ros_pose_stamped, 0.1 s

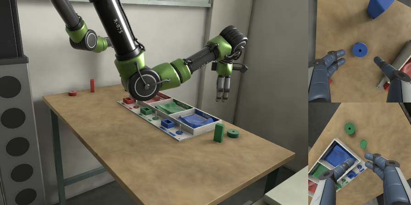R 580 -281 187, 0 0 -100, -64 -77 0, 24, tips 0 -21 146, 12 20 147, -12 20 147. L 599 435 78, 0 0 -100, 25 -97 0, 68, tips 0 43 146, 12 -42 146, -12 -42 147. Base. Camera -203 -893 513, 56 75 -35, 81 -59 4
right_pose: {position: {x: 0.5803, y: -0.2814, z: 0.1875}, orientation: {x: 0.940, y: -0.342, z: -0.001, w: 0.001}}
right_gripper: {position: 0.0237}
right_thumb: {thumb_x: 0.0000, thumb_y: -0.0209, thumb_z: 0.1457}
right_index: {index_x: 0.0115, index_y: 0.0199, index_z: 0.1467}
right_middle: {middle_x: -0.0115, middle_y: 0.0198, middle_z: 0.1467}
left_pose: {position: {x: 0.5990, y: 0.4350, z: 0.0782}, orientation: {x: -0.992, y: -0.128, z: 0.000, w: 0.001}}
left_gripper: {position: 0.0678}
left_thumb: {thumb_x: 0.0000, thumb_y: 0.0432, thumb_z: 0.1456}
left_index: {index_x: 0.0115, index_y: -0.0418, index_z: 0.1465}
left_middle: {middle_x: -0.0115, middle_y: -0.0417, middle_z: 0.1465}
base: {forward: 0.0000, left: 0.0000, turn_left: 0.000}

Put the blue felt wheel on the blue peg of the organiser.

right_pose: {position: {x: 0.5803, y: -0.2812, z: 0.1874}, orientation: {x: 0.940, y: -0.341, z: -0.001, w: 0.001}}
right_index: {index_x: 0.0115, index_y: 0.0203, index_z: 0.1466}
right_middle: {middle_x: -0.0115, middle_y: 0.0202, middle_z: 0.1465}
left_pose: {position: {x: 0.5993, y: 0.4348, z: 0.0601}, orientation: {x: -0.992, y: -0.128, z: 0.001, w: 0.001}}
left_gripper: {position: 0.0682}
left_thumb: {thumb_x: 0.0000, thumb_y: 0.0435, thumb_z: 0.1456}
left_index: {index_x: 0.0115, index_y: -0.0416, index_z: 0.1463}
left_middle: {middle_x: -0.0115, middle_y: -0.0421, middle_z: 0.1465}
base: {forward: 0.0001, left: -0.0001, turn_left: 0.000}
